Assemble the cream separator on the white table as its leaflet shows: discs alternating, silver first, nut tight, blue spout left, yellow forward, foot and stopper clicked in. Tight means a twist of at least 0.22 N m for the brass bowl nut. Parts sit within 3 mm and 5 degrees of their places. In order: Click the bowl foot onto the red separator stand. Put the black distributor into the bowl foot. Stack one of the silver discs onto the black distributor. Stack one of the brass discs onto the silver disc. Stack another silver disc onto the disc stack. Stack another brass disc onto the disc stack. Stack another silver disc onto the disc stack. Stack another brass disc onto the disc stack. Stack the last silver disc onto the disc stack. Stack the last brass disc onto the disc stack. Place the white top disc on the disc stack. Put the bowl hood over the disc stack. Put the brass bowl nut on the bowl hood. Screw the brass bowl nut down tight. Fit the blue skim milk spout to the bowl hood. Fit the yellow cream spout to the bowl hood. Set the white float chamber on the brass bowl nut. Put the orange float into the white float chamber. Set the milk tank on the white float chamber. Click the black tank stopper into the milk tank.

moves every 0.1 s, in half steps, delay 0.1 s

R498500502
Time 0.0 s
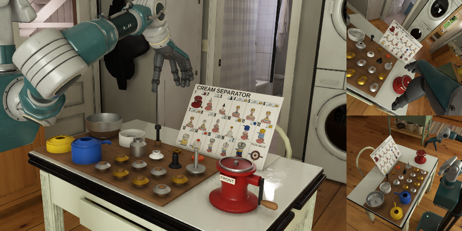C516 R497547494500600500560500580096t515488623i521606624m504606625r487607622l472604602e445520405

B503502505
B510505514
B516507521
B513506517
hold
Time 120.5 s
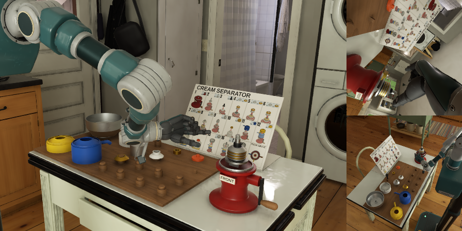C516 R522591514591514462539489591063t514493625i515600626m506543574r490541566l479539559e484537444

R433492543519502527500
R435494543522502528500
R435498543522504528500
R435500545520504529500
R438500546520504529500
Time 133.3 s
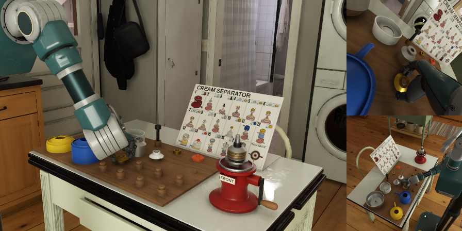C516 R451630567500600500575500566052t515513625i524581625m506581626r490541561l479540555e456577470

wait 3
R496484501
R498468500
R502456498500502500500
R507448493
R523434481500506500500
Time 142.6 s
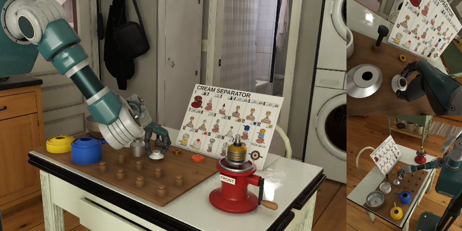C516 R485627574500600500589500546036t515519625i524570625m506570626r491540566l479539559e465572478

Rt500501499i499500500m500498499
Rt500501498i499498499m500496498r500500497l500500498
hold
Rl501500497
Rt500502500r500500497
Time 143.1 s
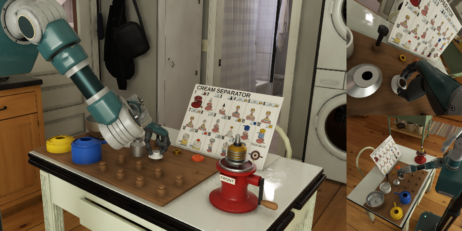C516 R485627574500600500589500546028t515523624i523566625m506567625r491540564l478539558e465572478

Rl501501498
Rr499500497l500501498
Rr499501498
Rl500501498
hold
Rr500501499
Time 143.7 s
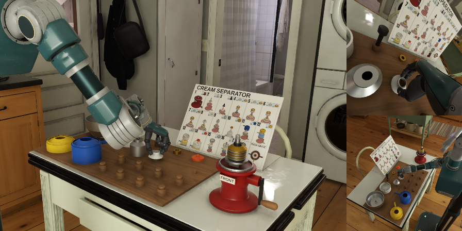C516 R485627574500600500589500546028t515524624i523566625m507567625r490541559l479541553e465572478

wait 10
Rt500499500i500501500m499500500l501500501
Rt500493501i501509501m500508501r500500502l501499502
Rt500486501i501517501m500517501r500497504l500499503
Rt500484500i500519500m500519500r500499506
Rm500513500
R498498500r500501503l500500502
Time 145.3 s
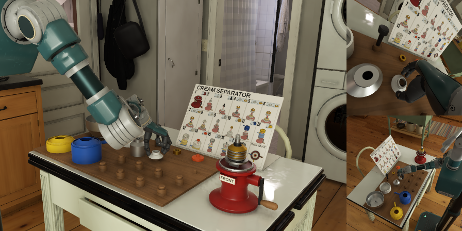C516 R485627574500600500589500546054t515512625i524582626m506581626r490539563l479540556e465572478

Ri500501500
Rr500500501
Rl500500501
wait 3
R498486500l501499501
R496472501
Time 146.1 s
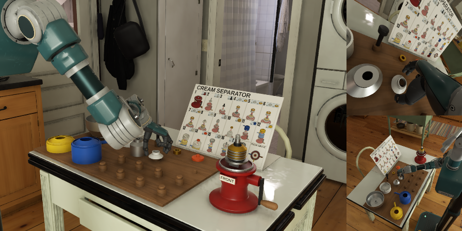C516 R485626574500600500589500546066t515506624i524587625m506587626r490540566l478540558e465572478

R496472499
R496482499
R496490499
hold
hold
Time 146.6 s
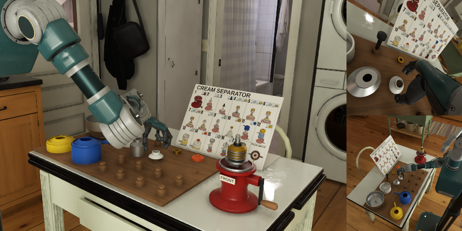C516 R485621574500600500589500546066t515506624i524587625m506587626r490540566l479539559e466572478

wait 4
R496512501t500507500i500494500m500494499
R496524501t500513500i500488500m500489499
R498524498t500513500i500487500m500488500
R498516498t500511500i500488500m500489500
R498510500t500509500i500488500m500489500
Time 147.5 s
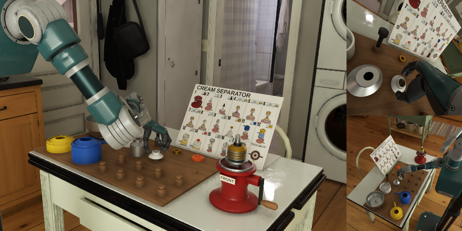C516 R485625574500600500589500546045t515516624i524577625m506577625r490540566l479539559e465573478

Rt500509500i500496500m500495500
R496498501t500507500i500495500m500496500
Rt500498500i500499500m500499500
Rt500502499i500497499m500497499r500500499l500500499
Rr500500497l500500497
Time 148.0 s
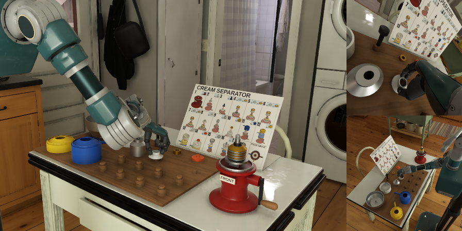C516 R485627574500600500589500546028t515525625i524567626m506570625r490540566l479539559e464573478

hold
Rr500500497
Rr500500497l501501498
hold
Rr500501497l500501498
hold
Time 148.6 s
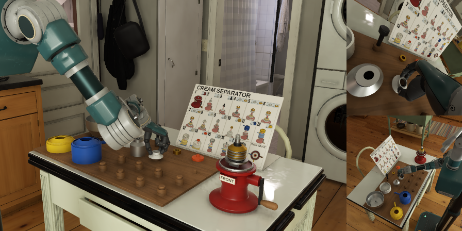C516 R485627574500600500589500546027t515525624i524567625m506569625r490540562l479540556e464573478

hold
Rr500501499l500500499
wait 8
Rt500501500i499500500m500499500l500500501
Rt500493501i500508501m500507501r500500502l500500502
Rt500484501i500517501m500515501r500499505l500500503
Rt500482500i500519500m500517500r500499504l500500503
Rl500500503
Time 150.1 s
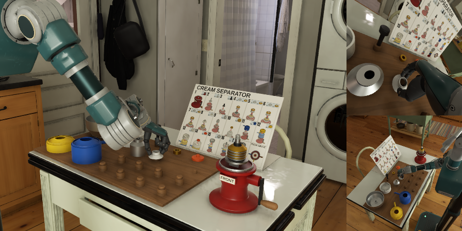C516 R484627574500600500589500546034t515522624i524571625m506573626r490541560l478540555e464573478

Rr500500502
Rt500498500
Rr500500502
Rl501499502
hold
Rl500499501
hold
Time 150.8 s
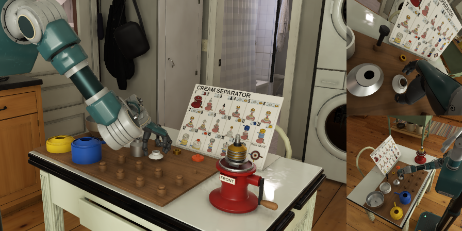C516 R485627574500600500589500546065t515507624i523587625m506587625r490540566l479539560e464573478

hold
R498486500l501500500
R498472500e514490499
R498472498
R499482496
R498490498
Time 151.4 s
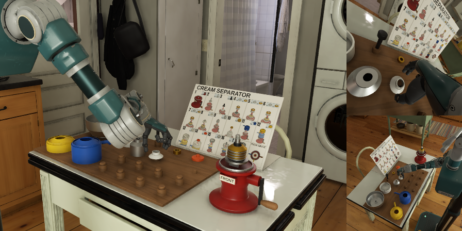C516 R485622574500600500589500546065t515507624i523587625m506587625r490540566l479539560e466572478

hold
hold
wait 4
R498512498t500506500i500493500m500494500
R498524498t500512500i500488500m500489500
R498524498t500512500i500487500m500488500
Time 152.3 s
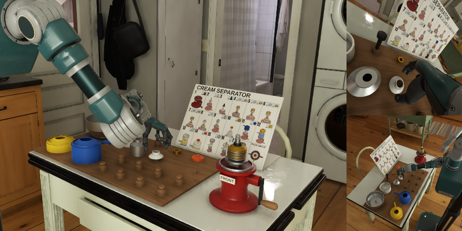C516 R485622574500600500589500546065t515507624i523587625m506587625r490540566l479539560e466572478

R498518500t500511500i500488500m500488500
R498510498t500510500i500489500m500488500
Rt500509500i500496500m500495500
Rt500503500i500496500m500499500
Rt500499500i500499500m500498499
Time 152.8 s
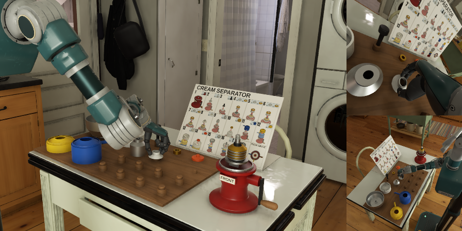C516 R485627574500600500589500546031t515523625i524569625m506570626r490540566l479539560e465572478

Rt500503499i500498500m500496499r500500499l500500499
Rt500504499i500497500m500495499r500500497l500500497
hold
Ri500498499r500500497
Rr500500497l500500498
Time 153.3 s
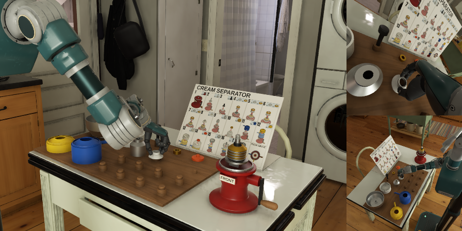C516 R485627574500600500589500546028t515525624i524567626m506569625r491540564l479539558e465572478

Rl500500498
Rr499501498l500501498
Rr499501498l500501498
hold
Rr500501499
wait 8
R496486501
R498470498
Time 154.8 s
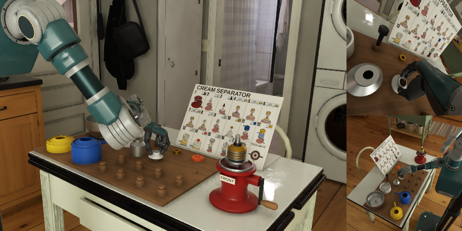C516 R485627574500600500589500546027t515526624i524567625m506569625r490542559l478540554e465572478

R503454495t501504499i499497500m500496499
R510448486500502500500m500497499
R523438469500506500500
R538430454500510500500t500505499i500497499e534466463
R548428442500512500500
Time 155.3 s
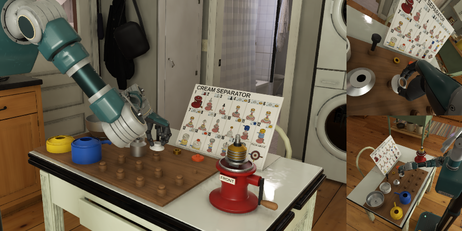C516 R487615570500600500590500544026t515526624i523567625m506567625r490542559l478540554e469569475

R551430437500514498500
R553434435500514498500
R554436433500514498500
R556440430498514500500
R556442430498514500500e526440444
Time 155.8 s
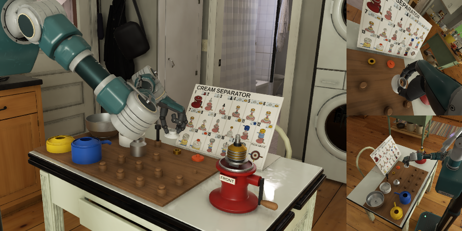C516 R503597553501600500595499532026t515526624i524567625m506567625r490542559l478540554e477558461

R556444430500514498500
R558446430500514498500t500503500i500498500m500499500
R558450428500514498500r500500501
R559452426500514498500l501500501
R561454425500516500500t500504499m500498499
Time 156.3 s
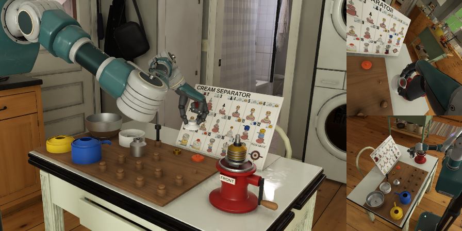C516 R519583533501600500598499519026t515526624i524567625m506567625r490542559l478540554e482541446

R561458425500516498500
R561464425500514498500
R561470425500516498500
R561480425500516498500t501505499i499496499m500497500
R558492428498514498500t501506499e481514483
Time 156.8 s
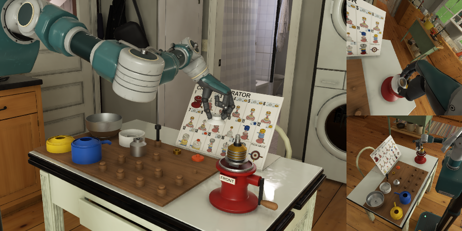C516 R537573512502600500600498504026t515526624i524567625m506567625r490542560l479540555e480529434

R546508442498512498500r500500499l500500499e485510487
R533516459500508498500e488510492
R518518474500506498500t501505499m500498499
R506514487i500497499
R499508496r500500501l500500501
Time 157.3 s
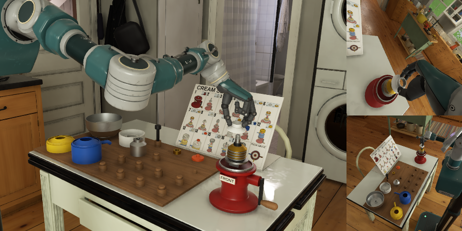C516 R549575498502600499600498495025t515526624i524566625m506567626r490542559l479540554e476532431

hold
hold
hold
hold
R498498500496500501500
R500500500492500500500
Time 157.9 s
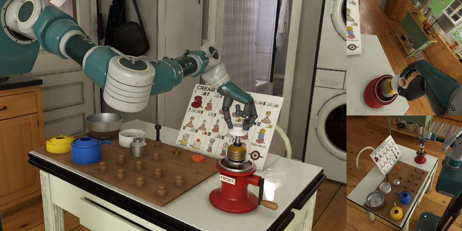C516 R550576498503600498600497494026t515526624i524566625m506567625r490542560l478540555e476533431

R500502502489500498500
R498502502489500498500
R498502502492500500500
R498506500492500500500
R498520498
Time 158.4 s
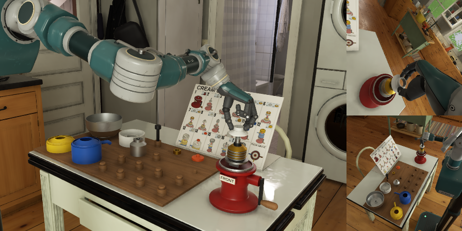C516 R550577498503599489600496495026t515526624i524566625m506567625r490542560l478540555e480528433

R498536498
R496540499
R496534499
R496528501
R498518500
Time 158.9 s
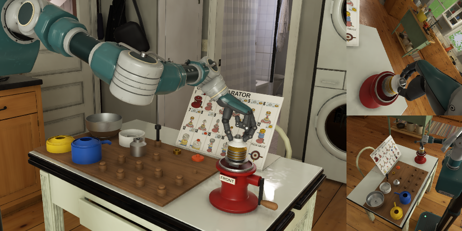C516 R550586498503599488600496495026t515526624i524566625m506567625r490542560l478540555e480530434

R498508500
R496502499e502496500
hold
hold
hold
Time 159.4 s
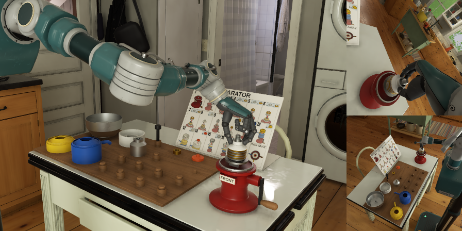C516 R550588498503599488600496495026t515525624i524567625m506567626r490542560l478540555e480530434

Rt500502500i500499500m500499500
Rt500501500i500499500m500499500
Rt500499500i500501500m500501500
R498494500t500498500i500502500m500502500
R494474503t500497500i500503500m500503500
R489452508t500497500i500503500m500503500
R472450526500494500500t500492500i500509500m500509500r500500502l500500502
R454462545500488502500t500487500i500513500m500514500r500498503
R439480562500486502500t500488500i500513500m500513500r500498503l500500502e514486512
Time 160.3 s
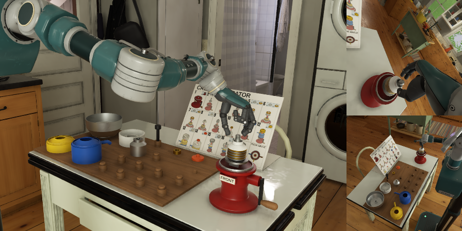C516 R548581501504599488600496496035t515521624i524571625m507572626r490542561l478540555e481528434

R432498572503484504500r500499503l500500502
R429512575503482504500
R429518575503482504500r500500502
R429522575503482504500l501500501
R428528573503482504500
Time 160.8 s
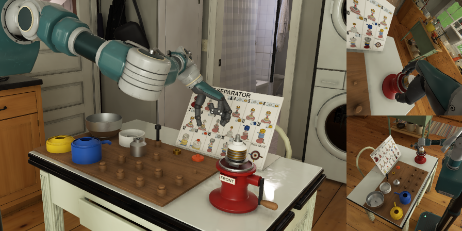C516 R530581520503599490599498512060t515509624i524584625m507584626r490540565l478540558e484530440

R430530572503484504500
R430530572503484504500l500499501
R430532572502482502500
R432534572504482501500
R432536572504484501500
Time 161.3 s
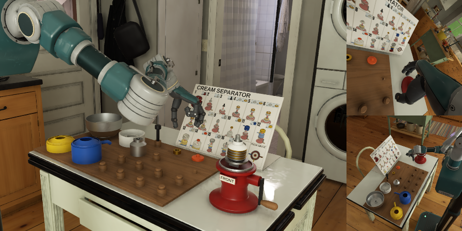C516 R511588540502600493596500528060t515509624i524584625m507584626r490540566l479539559e482548453

R432536570502484502500
R432536570502484502500
R432536572503482504500
R430538570503482504500e479534553
R432538570504484501500e477530551
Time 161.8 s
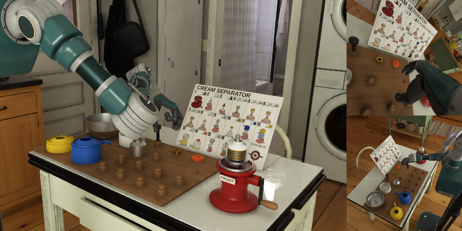C516 R493598560501600496590501543060t515509624i524584625m507584626r490540566l478539559e476562468

R434538570504484501500e473530552
R432538570504484501500e472530554
R435536567504484501500
R440532562502484500500
R450526550502488500500
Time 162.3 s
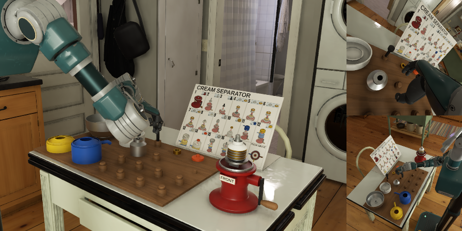C516 R476608578500600498583501556060t515509624i524584625m507584626r490540566l478539559e468570484

R462520538502492502500
R474512523502494502500
R484506513502496500500
R491502506
hold
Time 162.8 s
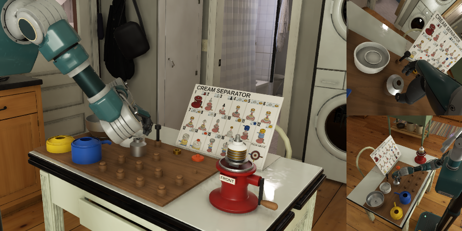C516 R466613589500600499578501563060t515509624i524584625m507584626r490540566l478539559e463573491

hold
hold
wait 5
R500514500t500506500i499494500m500494500
R500528500t500511500i499488500m500489500
R498528498t500512500i500488500m500488500
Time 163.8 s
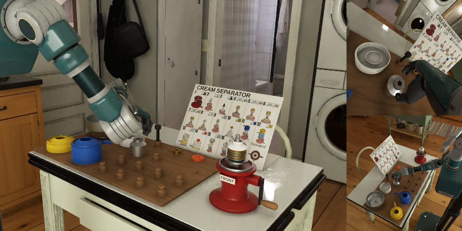C516 R466615590500600500577500563058t515510624i524583625m507584626r490540566l478539559e463573491

R498518498t500511500i500493500m500493500
R498510498t500503500i500495500m500494500
Rt500499500
Rt500502499i500498499m500497499
R496502499t501506498i500498499m500496498r500501498l500500498
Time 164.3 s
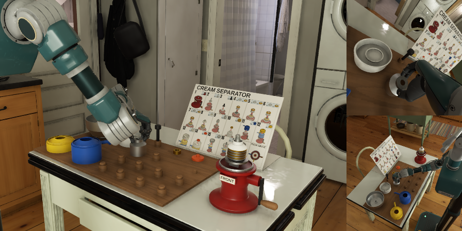C516 R466619590500600500577500563036t515519624i524570625m507571626r490540566l478539559e462574490

Rt501507499r500500497
Rt501507499i500497500m500495499l501500497
Rt500508499i499496500r500500497
Rt500509499m500494499r500500497l501501498
Ri499495499m500493498l500501498
Rt501510498r500500497l500500498
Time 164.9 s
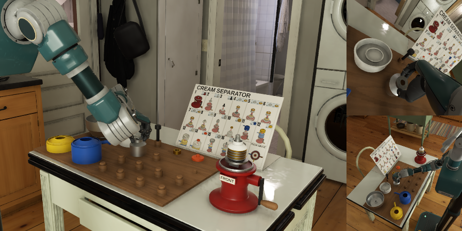C516 R466619590500600500577500563035t515521624i524570625m507572625r490540562l479539556e462574490

Rl500500498
hold
Rr500501498l500501498
hold
R498498498
R503478493r499501499l500501499e514490497
R512454486500504500500e523484492
R527434469500508500500t501509499m500496500l500501499
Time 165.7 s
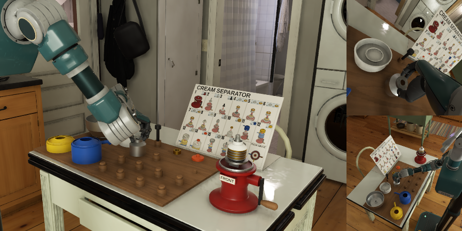C516 R466618589500600500577500563033t515521624i524570625m507570625r490541557l478541552e463574490

R540426452500510500500t500508499m500497500r500501499
R550426442500512500500t500509499
R556428439500514500500t501511498m499496498r500502499
R557432436500516500500
R557434434498516500500t501510498i499495499
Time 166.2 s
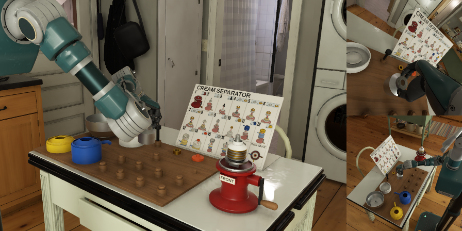C516 R478599576500600501584500555033t515521624i524570625m506570625r490542556l478542551e471567480

R558436432498516498500e535458451
R558438432500516498500e535454447
R560440432500516500500
R560442432500516500500
R560442430500516500500
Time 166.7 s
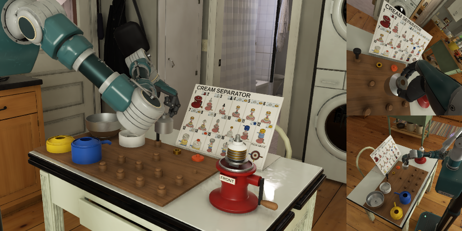C516 R495583557500600500591500541033t515522624i523570625m506570625r490543556l478542551e480556466

R560444430500516500500
R564448429498518498500
R564452427498518498500
R564454427500516500500e505436438
R564456427500516500500
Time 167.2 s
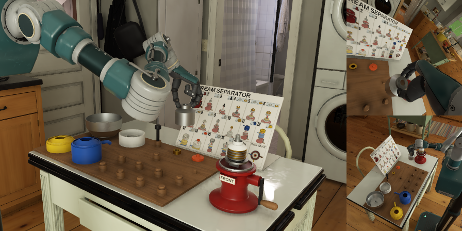C516 R514569538500600500597500526033t515522624i523570625m506570625r490543556l478542551e484542450

R565460425500518498500
R567466424500518498500
R569472424500518500500
R569480422500518500500
R567494424500518498500
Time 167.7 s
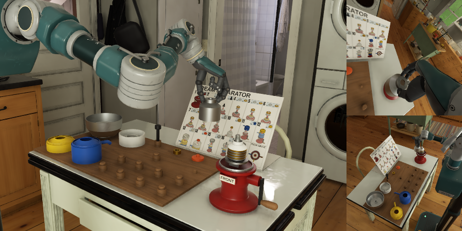C516 R533560517499600500600501510033t515522624i523570625m506570625r490543556l478542551e482533438

R562506429498518498500
R548516442498514498500e488508490
R535522457500510498500
R519518474500506498500t500510498i500494498m501496499
R510512486500504498500
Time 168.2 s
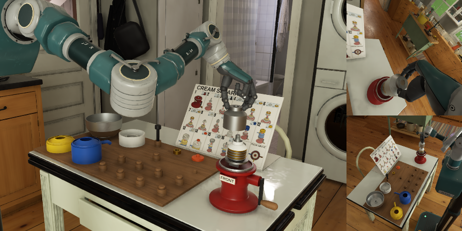C516 R549563499500600500600500496033t515522624i523570625m506570625r490543556l478542551e477536435

hold
R498500498
hold
hold
hold
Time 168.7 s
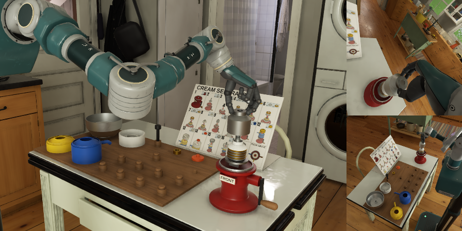C516 R551565498500600500600500494033t514522624i524570625m506570625r490543556l478542551e477537435

hold
hold
hold
R496496501
hold
hold
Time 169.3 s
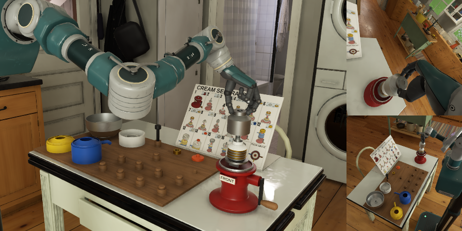C516 R551565498500600500600500494033t514522624i524570625m506570625r490543556l478542551e477537435

hold
R496502501496500501500
R496506503492500501500
R496518503494500499500
R498532500496500499500
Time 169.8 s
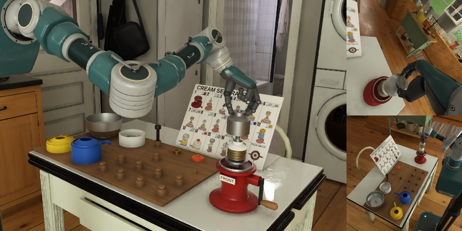C516 R550565498500600498600500494033t514522624i524570625m506570625r490543556l478542551e478536435

R495542497
R496544499t502510498i498494499
R496546499
R498544498e492512500
R496540499e494510499
